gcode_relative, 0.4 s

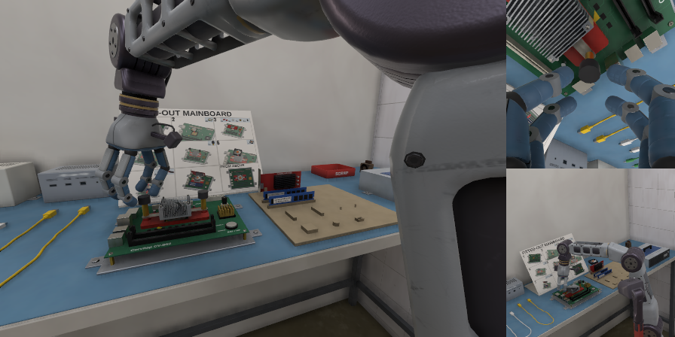R 730 257 86, 13 16 -98, -78 62 0, 32, tips 18 -24 146, 18 24 147, -18 23 146, -18 -24 147. Base. Head -19 12. Camera 305 160 214, 92 -32 -22, -32 -95 0

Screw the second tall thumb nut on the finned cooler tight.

G91 G1 X-11.6 Y2.5 Z-2.8 A-0.1 B0.0 C41.9 S32.3
